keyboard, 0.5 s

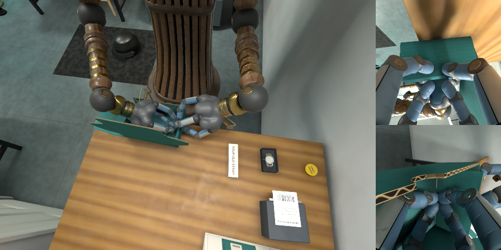R -85 707 290, 80 59 -12, 31 -57 -76, 5, tips 0 -13 177, 13 -1 176, 1 11 176, -10 -1 176. L -45 650 285, -77 64 3, 34 44 -83, 27, tips 0 23 178, 27 2 175, 0 -24 173, -23 -1 174. Base. Camera 1531, -3 92 39, 100 4 0

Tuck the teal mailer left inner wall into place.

R> f1 x5 thumb 0 21 -14 index -30 1 -22 middle -1 -30 -21 ring 29 1 -22 L> d1 r1 j4 x11 thumb 0 1 -4 index 1 1 0
